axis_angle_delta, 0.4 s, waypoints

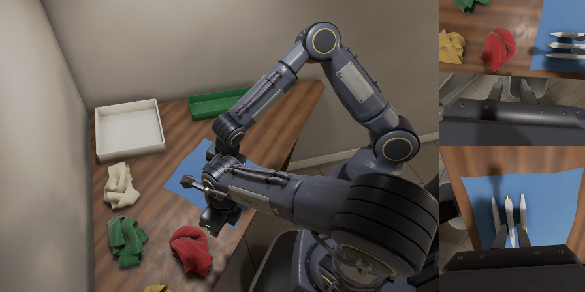R 449 33 56, 0 0 -100, 100 0 0, 22. L 362 223 153, 0 0 -100, -3 -100 0, 36. Base. Camera 223 521 889, 28 -55 -78, -86 -50 4

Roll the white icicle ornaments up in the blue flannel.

right position: -1.6 -1.8 1.6
left position: 0.3 -2.9 -2.0; rotation: 0.00 0.01 -1.00 27.7
base: 0.0 0.0 0.0
